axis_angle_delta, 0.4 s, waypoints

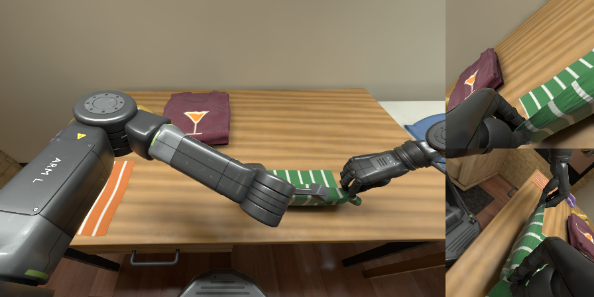R 358 -361 911, 1 0 -100, 0 100 0, 0, tips 14 37 124, 21 49 125, 5 49 125, -13 47 122, -28 49 110. L 357 -89 911, 1 -1 -100, -100 0 -1, 0, tips 16 -42 125, 23 -51 126, 4 -49 125, -13 -47 121, -28 -49 110. Base. Head 0 46. Camera 120 -4 1373, 65 0 -76, 0 -100 0

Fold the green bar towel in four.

right position: -0.7 -0.2 -0.8; rotation: -0.82 0.45 0.36 0.3; thumb: 0.4 2.5 -1.0; index: -0.1 -1.5 -0.6; middle: 0.0 -0.7 -0.3; ring: 0.0 0.0 0.0; little: 0.0 0.0 0.0
left position: -0.9 0.1 -0.8; rotation: 0.61 0.73 -0.30 0.7; thumb: 0.2 -2.7 -1.2; index: -0.4 1.7 -0.7; middle: 0.0 0.7 -0.3; ring: 0.0 0.0 0.0; little: 0.0 0.0 0.0
base: 0.0 0.0 0.0
